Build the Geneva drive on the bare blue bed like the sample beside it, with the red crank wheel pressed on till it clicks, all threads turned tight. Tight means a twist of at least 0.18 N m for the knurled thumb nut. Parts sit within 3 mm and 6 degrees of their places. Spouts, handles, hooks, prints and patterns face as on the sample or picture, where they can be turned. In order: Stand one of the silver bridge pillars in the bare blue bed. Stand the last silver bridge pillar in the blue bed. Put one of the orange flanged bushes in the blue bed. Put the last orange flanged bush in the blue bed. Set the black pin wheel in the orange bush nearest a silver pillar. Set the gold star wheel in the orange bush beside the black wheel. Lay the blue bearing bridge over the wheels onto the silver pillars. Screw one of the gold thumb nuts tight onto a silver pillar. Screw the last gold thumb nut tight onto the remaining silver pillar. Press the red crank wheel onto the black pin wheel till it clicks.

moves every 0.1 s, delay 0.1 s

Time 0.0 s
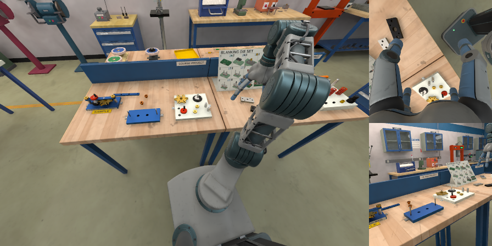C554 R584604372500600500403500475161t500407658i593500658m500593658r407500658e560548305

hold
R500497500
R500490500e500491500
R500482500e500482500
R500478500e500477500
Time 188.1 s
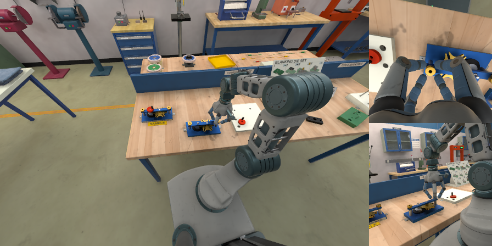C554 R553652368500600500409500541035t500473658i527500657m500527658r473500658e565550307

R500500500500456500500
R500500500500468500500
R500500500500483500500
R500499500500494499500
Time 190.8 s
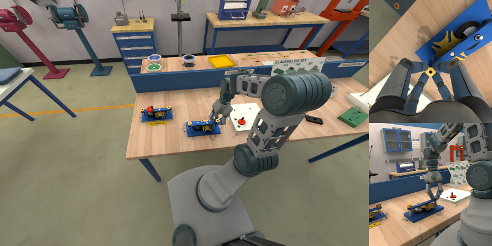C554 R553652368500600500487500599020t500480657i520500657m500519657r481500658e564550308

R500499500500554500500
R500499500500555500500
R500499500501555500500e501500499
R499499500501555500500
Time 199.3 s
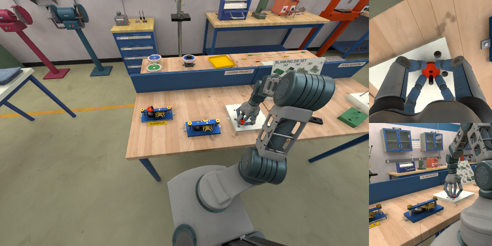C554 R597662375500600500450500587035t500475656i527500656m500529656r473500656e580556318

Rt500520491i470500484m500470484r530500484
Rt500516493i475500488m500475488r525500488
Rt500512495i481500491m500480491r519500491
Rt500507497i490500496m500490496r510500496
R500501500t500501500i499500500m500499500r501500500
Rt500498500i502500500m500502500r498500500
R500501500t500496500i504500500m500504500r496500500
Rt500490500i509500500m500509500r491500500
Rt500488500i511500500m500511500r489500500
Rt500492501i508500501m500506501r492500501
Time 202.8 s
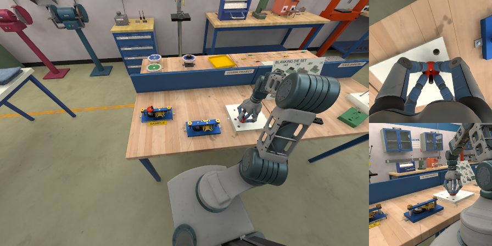C554 R597654375500600500450500587026t500480655i522500655m500525655r477500655e579555314

R472477496500514500500t500512494i480500489m500479489r519500490
R465488495499517500500i479500488m500478489r520500489
R461496495499518500500t500513493i478500487m500477487r521500488
R459499495500518500500t500514493i477500487m500476487r523500488
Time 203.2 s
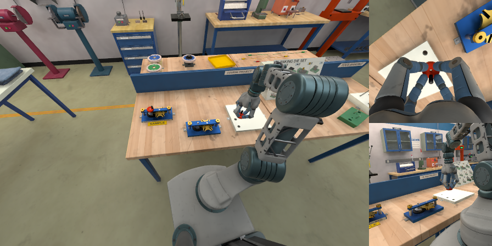C554 R586644374500600500467500595026t500480655i522500655m500524655r477500655e574551308

R459500495500518500500i476500486m500475486r524500487
R460500494500519501500t500515492i475500485m500474485r525500486
R460501495500519501500t500516491i474500484m500473484r526500485
R460501494500518501500t500517491i473500483m500472484r527500484
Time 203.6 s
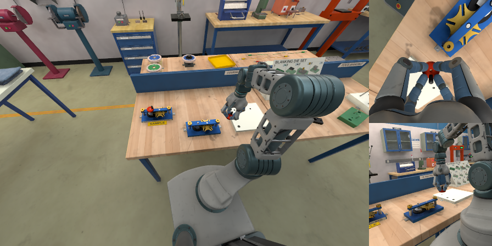C554 R568644371500600500494500600026t500480655i522500655m500524655r477500655e568549305

R460500494499518500500t500517490i472500482m500471483
R460500495499518500500t500518490i471500482m500470482r529500483
R460500495500518500500t500519489i470500480m500469481r529500481
R460501495500519501500i469500480m500468480r530500481
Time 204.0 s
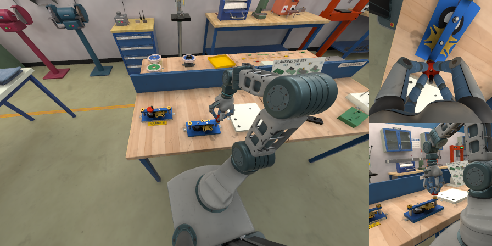C554 R551644369501600500522500598026t500480655i522500655m500524655r477500655e563548305

R460500495500519501500t500520488i468500479m500467479r531500480
R460500495500518500500t500521488i467500478m500466478r532500479e492500506
R462501495500517500500t500521487i466500476m500465477r533500478
R467502495500515501500t500522487i465500476r534500478
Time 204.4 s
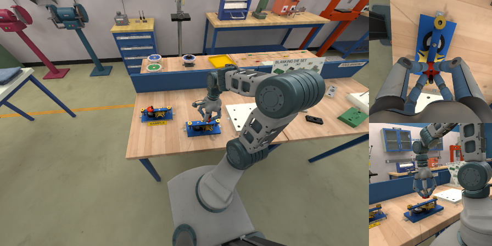C554 R534644366501600500547500588026t500480655i522500655m500524655r477500655e559548306

R474503496500511501500
R483503497500506500500
R492502499500503500500
R496502500500501501500t500520488i468500479m500467479r531500480
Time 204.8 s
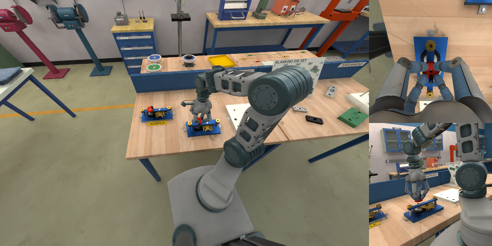C554 R522645365501600500561500579026t500480655i522500655m500524655r477500655e555548309

R498502500t500515492i475500485m500474486r524500486
R500501500i476500486m500475487r523500487
hold
Rt500514492m500475486
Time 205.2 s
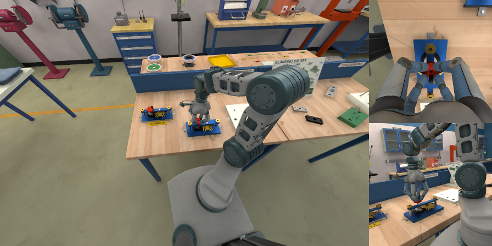C554 R521646365500600500562500578026t500480655i522500655m500524655r477500655e555548310

hold
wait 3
R500502499
R499504498
R499505499
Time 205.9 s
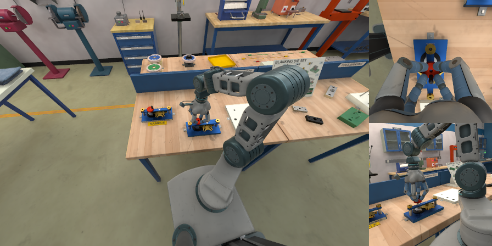C554 R521647365500600500562500578026t500480655i522500655m500524655r477500655e555548310

R500505499
R500505500
R500506500
R500506500
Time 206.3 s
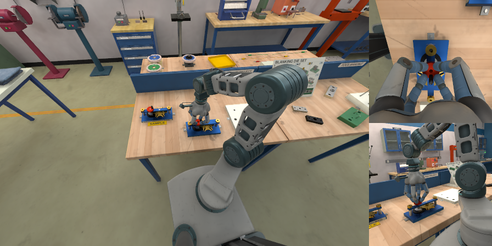C554 R521649364500600500562500578026t500480655i522500655m500524655r477500655e554549311

R500506500
R500508500t500516492i474500485m500473485r525500486
R500510500t500518490i470500481m500470481r529500482
R500513500t500521488i467500478m500466478r532500479
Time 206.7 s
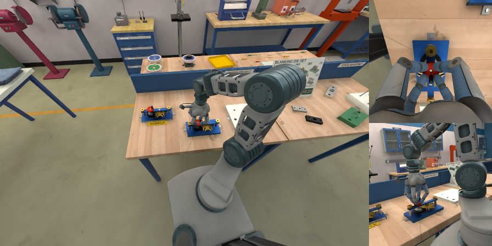C554 R521650365500600500562500578026t500480655i522500655m500524655r477500655e553549312

R500515500t500522487i465500476m500464476r534500477
hold
hold
R500511500
R500507500
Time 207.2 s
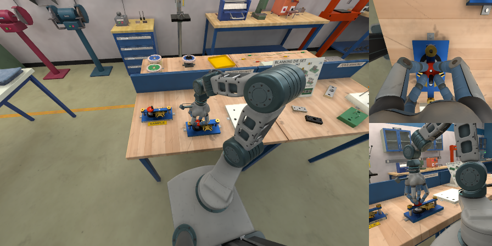C554 R521650365500600501562499578026t500480655i522500655m500524655r477500655e553549312

R500503500
R500500500
R500499500
R500498500t500520489i468500479m500467479r531500480
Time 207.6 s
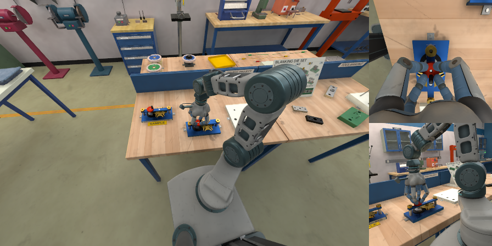C554 R521650364500600500562500578026t500480655i522500655m500524655r477500655e554549311

Rt500515492i475500485m500474485r524500486
Rt500517491i472500483m500471483r527500484
R500498500t500520489i469500480m500468480r531500481
Rt500522487i465500476m500464476r534500477
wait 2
R500498500t500518489i470500480m500469480r529500481
Rt500498498i493500494m500491494r507500495
R500497500t500476503i522500502m500519502r479500502
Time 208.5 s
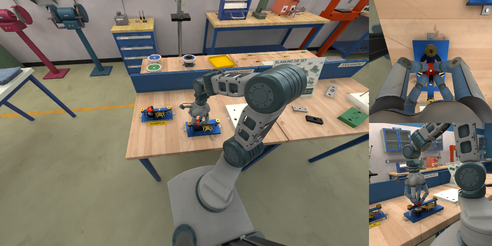C554 R521650364500600500562500578026t500480655i522500655m500524655r477500655e554549311

R500496500t500469503i533500502m500530502r469500502
R501493500t500469503i534500503m500533503r467500503
R504490499t500484500i519500501m500519501r481500501
R512484499t500494500m500507500r493500500
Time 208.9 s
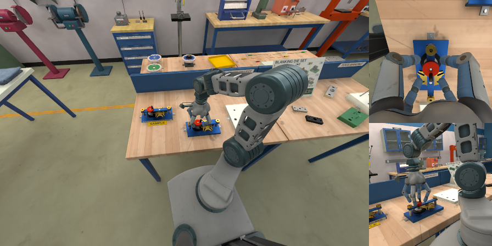C554 R521648364500600500562500578078t500451657i548500657m500548657r452500657e554548310

R522479498
R532478498
R539478498
R543479498
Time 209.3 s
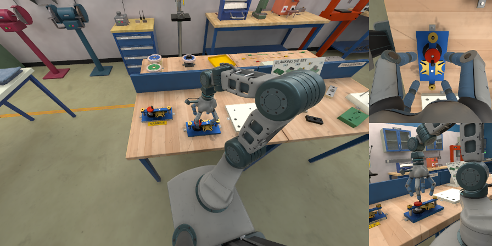C554 R530640364500600500562500578090t500445657i555500657m500554657r445500657e559548303

R543479497
R540480497
R536482498
R528487498
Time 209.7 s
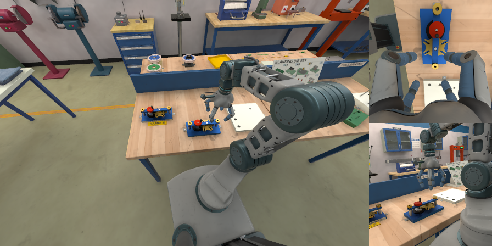C554 R548630363499600500562500578090t500445657i555500657m500554657r445500657e565548295

R521491499
R514493500
R508496500
R504498500
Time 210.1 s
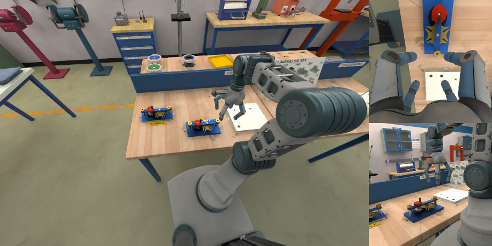C554 R558626362499600500562500578090t500445657i555500657m500554657r445500657e566548292

R502499500
hold
hold
R500500500
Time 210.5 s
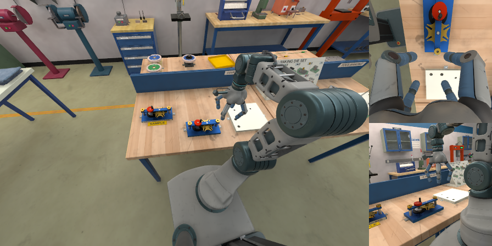C554 R559625362500600500562500578090t500445657i555500657m500554657r445500657e566548291

hold
hold
hold
hold
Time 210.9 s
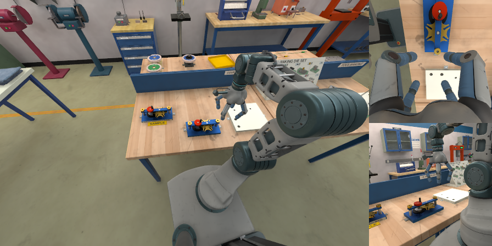C554 R559625362500600500562500578090t500445657i555500657m500554657r445500657e566548291

hold
hold
hold
hold
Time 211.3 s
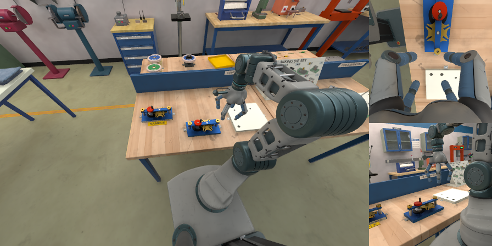C554 R559625362500600500562500578090t500445657i555500657m500554657r445500657e566548291

done
